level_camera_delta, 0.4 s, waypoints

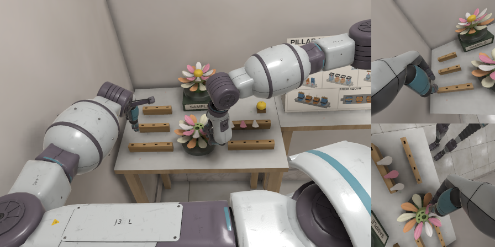R -9 815 721, -48 70 52, 32 70 -65, 0, tips 21 48 154, 25 68 156, 9 55 81. L -266 757 740, 0 100 0, 25 0 -97, 5, tips 21 -40 153, 24 -76 155, 8 -55 93. Base. Camera 928, -8 72 69, 99 11 0

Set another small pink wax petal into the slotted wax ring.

R499503500495502496500t502507498i500493498m500500500 L500500500500500500499t500500500i501501500m500501499 B500500500
